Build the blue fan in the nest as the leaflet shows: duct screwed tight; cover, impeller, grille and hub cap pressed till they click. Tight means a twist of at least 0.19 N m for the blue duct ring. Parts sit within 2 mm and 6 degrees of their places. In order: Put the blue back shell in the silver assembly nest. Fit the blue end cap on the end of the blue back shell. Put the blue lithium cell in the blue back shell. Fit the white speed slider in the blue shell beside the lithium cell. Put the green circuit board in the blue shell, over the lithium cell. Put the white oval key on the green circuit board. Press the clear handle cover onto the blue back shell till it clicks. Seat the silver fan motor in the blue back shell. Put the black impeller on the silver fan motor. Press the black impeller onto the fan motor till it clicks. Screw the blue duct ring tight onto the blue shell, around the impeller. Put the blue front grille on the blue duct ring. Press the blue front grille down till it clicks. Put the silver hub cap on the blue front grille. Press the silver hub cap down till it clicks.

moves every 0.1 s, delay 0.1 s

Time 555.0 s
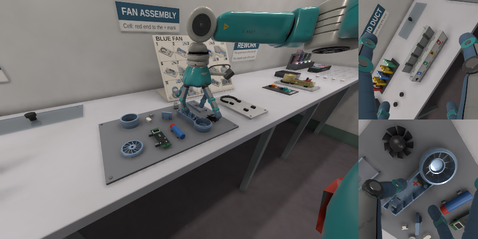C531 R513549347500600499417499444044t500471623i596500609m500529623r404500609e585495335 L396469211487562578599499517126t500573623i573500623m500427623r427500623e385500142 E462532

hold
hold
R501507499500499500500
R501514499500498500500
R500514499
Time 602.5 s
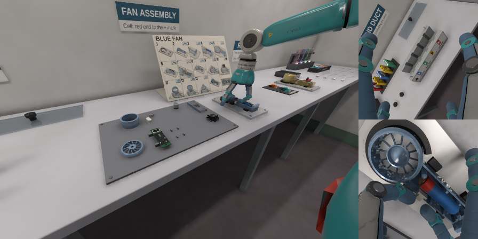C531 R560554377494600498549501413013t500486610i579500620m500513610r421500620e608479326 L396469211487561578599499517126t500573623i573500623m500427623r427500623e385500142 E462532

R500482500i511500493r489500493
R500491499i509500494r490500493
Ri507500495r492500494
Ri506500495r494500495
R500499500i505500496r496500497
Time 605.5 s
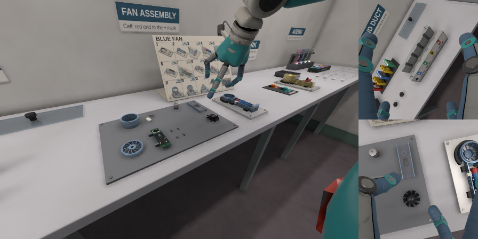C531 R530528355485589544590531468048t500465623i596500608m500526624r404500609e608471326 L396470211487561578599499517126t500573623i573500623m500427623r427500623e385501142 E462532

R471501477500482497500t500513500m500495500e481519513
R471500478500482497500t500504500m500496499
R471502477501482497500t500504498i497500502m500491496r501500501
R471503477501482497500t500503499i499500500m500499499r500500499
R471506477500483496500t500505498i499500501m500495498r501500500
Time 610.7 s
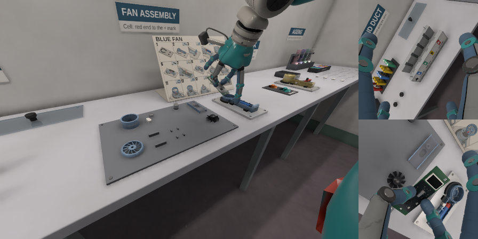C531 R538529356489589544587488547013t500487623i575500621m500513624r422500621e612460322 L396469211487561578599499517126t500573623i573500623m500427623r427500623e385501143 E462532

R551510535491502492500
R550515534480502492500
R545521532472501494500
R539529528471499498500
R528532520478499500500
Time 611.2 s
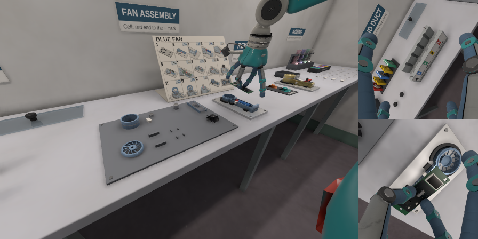C531 R562537372500599514587493549013t500487623i575500621m500513624r422500621e614458319 L396469211487561578599499517126t500573623i573500623m500427623r427500623e385501142 E462532

R516528510490500500500
R506518503
R502507500
hold
hold
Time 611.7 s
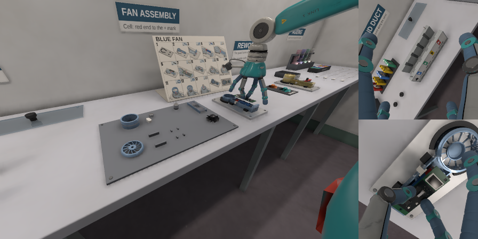C531 R568548375500600500587501549013t500487623i575500621m500513624r422500621e611468324 L396469211487561578599499517126t500573623i573500623m500427623r427500623e385501142 E462532

hold
R500502501500499500500
R500504501
R500505501e497499502
R500503500e499500501
hold
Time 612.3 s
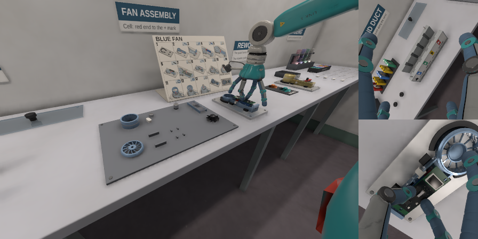C531 R568550376499600500586501550013t500487623i575500621m500513624r422500621e611468324 L396469211487561578599499517126t500573623i573500623m500427623r427500623e385501142 E462532

hold
hold
hold
R501499500
R501500499500500501500
R500502499
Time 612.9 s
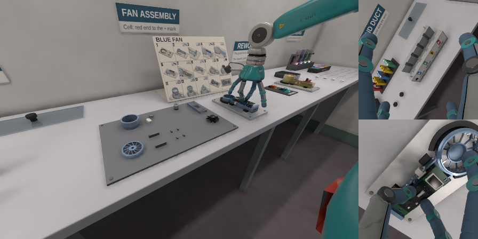C531 R568551376499600500586501550013t500487623i575500621m500513624r422500621e611469324 L396470211487561578599499517126t500573623i573500623m500427623r427500623e385501142 E462532

R500502500
R500502500
R500501500
hold
hold
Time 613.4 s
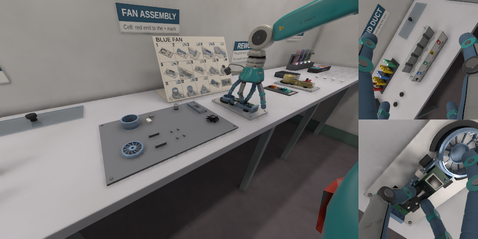C531 R568552376499600500586501550013t500487623i575500621m500513624r422500621e611470324 L396470211487561578599499517126t500573623i573500623m500427623r427500623e385501142 E462532

Rr501500500
Rt500505497i505500498m500491495r496500498
Rt500499499i513500493m500499498r489500493
Rt500495500i517500490m500505500
Rt500495500i515500490m500507500r489500493
Rt500495500i511500492r489500492
Rm500503500
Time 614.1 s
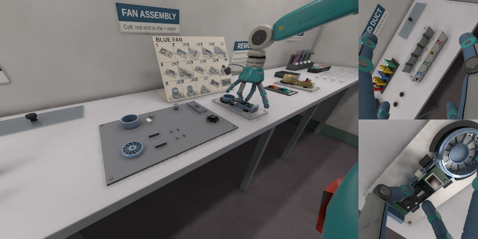C531 R568552376499600500586501550023t500482623i593500611m500518623r408500613e611470324 L396470211487561578599499517126t500573623i573500623m500427623r427500623e385501142 E462532

Rt500499500
hold
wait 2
R501496499
R501493499
R500491500
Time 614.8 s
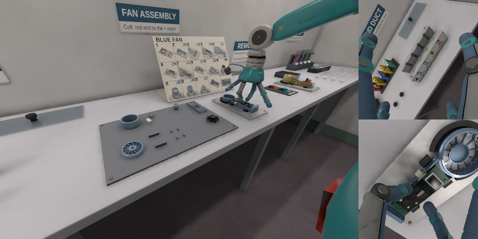C531 R568552375499600500586501550025t500481623i596500609m500519623r404500609e611469324 L396470211487561578599499517126t500573623i573500623m500427623r427500623e385501142 E462532

R500491500
R500494499
R500497499
hold
hold
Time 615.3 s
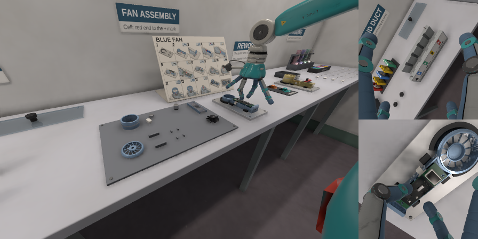C531 R568549375499600500586501550025t500481623i596500609m500519623r404500609e611468324 L396470211487561578599499517126t500573623i573500623m500427623r427500623e385501142 E462532

R498489499
R494478498502499500500t500504498i499500501m500495498
R480469493510498500500t500502500i500500499m500498500
R466465488520497500500t500503499i499500500m500496499
R456469484527496501500t500505498i498500502m500492497r502500502
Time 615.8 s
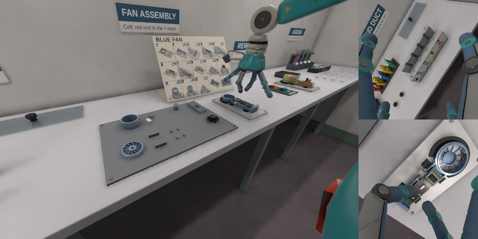C531 R562540374499600510585496552020t500483622i595500609m500517622r404500609e612464322 L396470211487562578599499517126t500573623i573500623m500427623r427500623e385501142 E462532

R449477481530494504500t500501500i502500499m500499500r500500499
R443484480522493507500t500499501m500502501
R441488481512493507500t500497502
R441492483505493506500i503500497r498500498e473526523
R441497482500493506500m500502501r498500498e467527524
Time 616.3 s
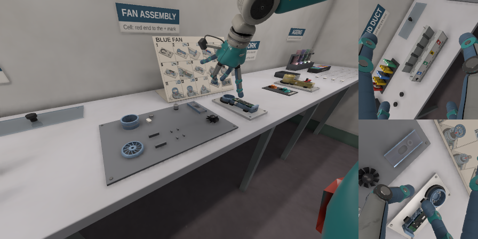C531 R529529365486588546580483557020t500483623i594500610m500516623r407500612e606467327 L396470211487562578598499517126t500573623i573500623m500427623r427500623e385501142 E462532

R441501481498493505500r498500498e461528524
R441504482498493504500i503500497e458530522
R441508483495493503500r498500498
R443513483491493500500r498500498
R444518484484494493500r498500498
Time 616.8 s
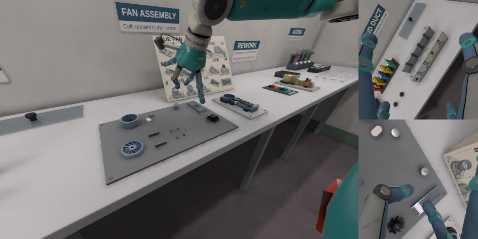C531 R497532355476590536573492568021t500483623i594500610m500517623r409500613e583482339 L396469211487561578598499517126t500573623i573500623m500427623r427500623e385501142 E462532

R446524485478494486500
R452532487479495484500
R462538489484496486500
R479534493491498491500
R492525497497499497500
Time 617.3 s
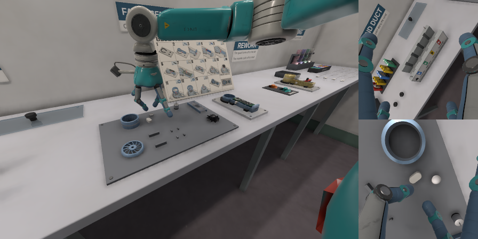C531 R476548349496600504566499575021t500483623i594500610m500517623r410500614e553490340 L396469211487562578598499517126t500573623i573500623m500427623r427500623e385501142 E462532

R499513499
hold
hold
hold
R500505500
R500511500500499500500
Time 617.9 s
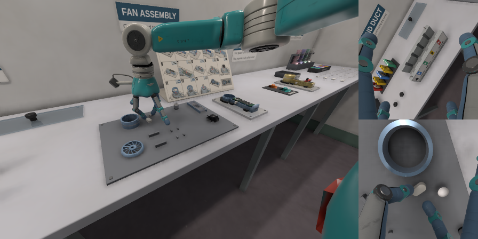C531 R475553349497600504566499575021t500483623i594500610m500517623r410500614e548494339 L396469211487562578599499517126t500573623i573500623m500427623r427500623e385501142 E462532

R501512500
R501507500
R500503500
R500500500
hold
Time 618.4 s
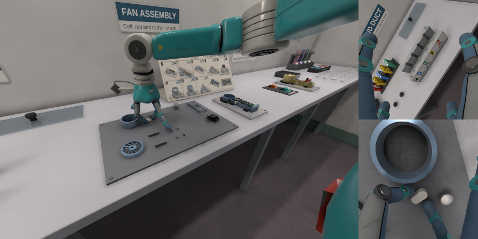C531 R475558349497600503565499576020t500483623i594500610m500517623r410500614e548496338 L396469211487561578599499517126t500573623i573500623m500427623r427500623e385501143 E462532

Rt500499500
Rt500504500i502500498m500496500r494500495
Rm500495500
Rr494500495
Rt500505500m500495500
Rm500495500
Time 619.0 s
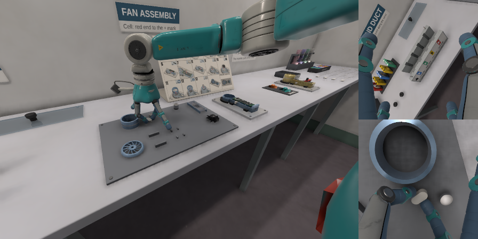C531 R475558349497600504565499576012t500487623i594500611m500513623r405500609e548496338 L396469211487561578599499517126t500573623i573500623m500427623r427500623e385501142 E462532

Rm500497500
Rt500502498i502500498m500494497
Rt500506496i499500501m500490494r503500503
R501499499i496500503m500489494r506500505
R502489500t500508497i494500504r507500505
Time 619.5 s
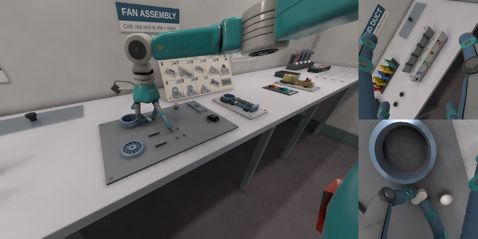C531 R475558349497600503565499576009t500489623i592500612m500511623r406500611e548496338 L396469211487561578599498517126t500573623i573500623m500427623r427500623e385501142 E462532

R505477501i494500504r506500505
R514463504504501504500i494500504r505500504
R527455507509502509500t500507496i494500504r506500504
R541457511517503514500
R551464513523503517500i494500503r503500502
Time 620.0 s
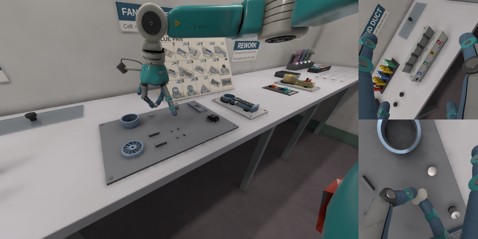C531 R486540352486597518568496574008t500489623i584500618m500511623r415500617e566487341 L396469211487562578599498517126t500573623i573500623m500427623r427500623e385501142 E462532

R555472513521504513500i495500503r504500502
R557478514516504506500i496500502r504500502
R558485517509505499500i496500502
R559489518504505496500r504500502
R560493518502505494500
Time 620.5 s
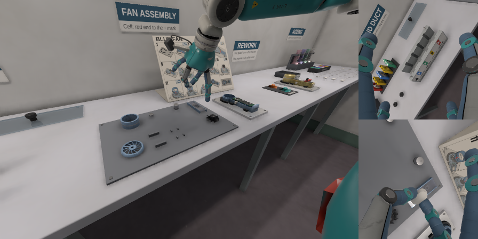C531 R516530361480588543574484566008t500489623i577500621m500511623r420500620e599473333 L396469211487561578599498517126t500573623i573500623m500427623r427500623e385501142 E462532

R561497518502506493500i498500501r504500502
R560502518500506493500
R560507518496505494500
R559512520485504494500
R557517520475504495500
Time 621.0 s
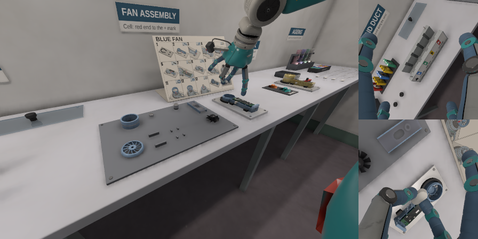C531 R549533371495593537577480560008t500489623i576500622m500511623r424500622e613459321 L396469211487561578599499517126t500573623i573500623m500427623r427500623e385501143 E462532

R550525518472503498500
R541532515474502501500
R526531508484501501500
R512524503
R504513500
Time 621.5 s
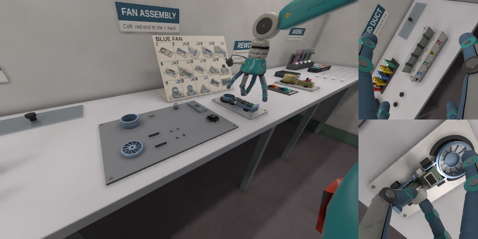C531 R567548376495600503579502561008t500489623i576500622m500511623r424500622e612466323 L396469211487561578599499517126t500573623i573500623m500427623r427500623e385501142 E462532

hold
R500499500500500500500
hold
hold
R499500499500502501500
R498502499500504501500
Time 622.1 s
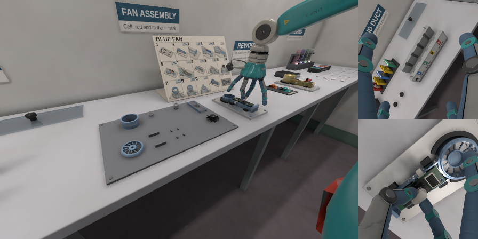C531 R567549376495600503580502560008t500489623i576500622m500511623r424500622e612466323 L396469211487561578599499517126t500573623i573500623m500427623r427500623e385501142 E462532

R498503500
R499502500
hold
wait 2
R501500500
R501501500
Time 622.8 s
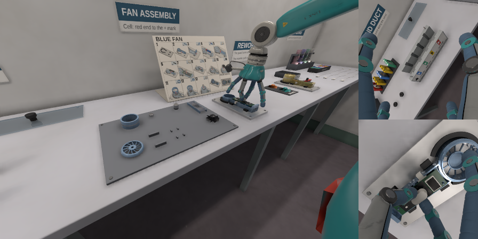C531 R567550376495600503581503558008t500489623i576500622m500511623r424500622e611467324 L396469211487561578599499517126t500573623i573500623m500427623r427500623e385501142 E462532

R501501499
R501501499
R501501500
R500501500
hold
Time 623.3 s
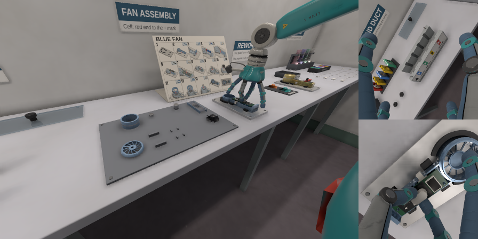C531 R567551376495600503581503558008t500489623i576500622m500511623r424500622e611468324 L396469211487561578599499517126t500573623i573500623m500427623r427500623e385501142 E462532

hold
hold
Rt500504498m500495498
Rt500501500m500499500
Rt500498500m500502500
Rt500497500m500503500
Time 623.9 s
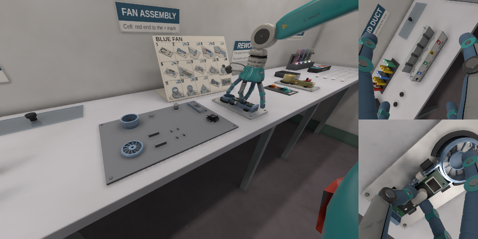C531 R567552376495600503581503558009t500488623i576500622m500511623r424500622e611468324 L396469211487561578599499517126t500573623i573500623m500427623r427500623e385501142 E462532

Rt500496500m500504500
Rt500496500m500504500
Rm500505500
hold
Rm500502500
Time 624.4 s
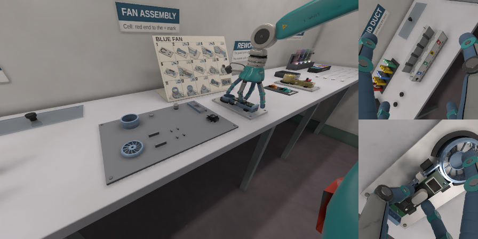C531 R567552376495600503581503558019t500483623i576500622m500516623r424500622e611468324 L396469211487561578599499517126t500573623i573500623m500427623r427500623e385501142 E462532

Ri507500496r493500497
Ri512500493r488500493
Ri516500490r488500493
R501497500i513500491r493500495
R501494500i509500493r489500491
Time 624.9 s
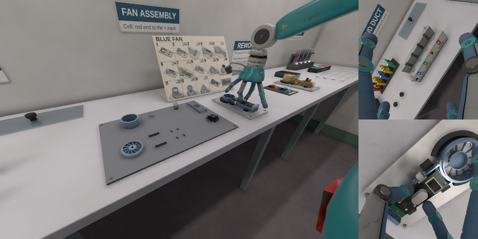C531 R567551376495600503581503558021t500483623i589500614m500517623r413500616e611468324 L396469211487561578599499517126t500573623i573500623m500427623r427500623e385501142 E462532

R500492500i506500495
R500490499
R500492499r494500495
R500495500i502500499r497500497
Rr497500497
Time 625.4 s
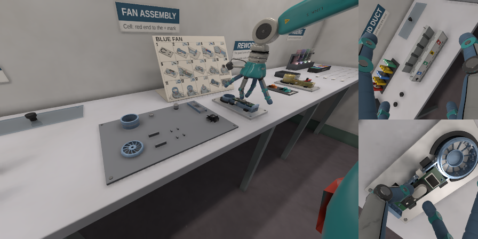C531 R567548376495600503581503558021t500483623i596500609m500517623r405500610e612466323 L396469211487561578599499517126t500573623i573500623m500427623r427500623e385501142 E462532

R500499500
hold
R499494499500502500500t500491500m500508500
R498484499500505500500t500489500m500510500
R494475499503513500500
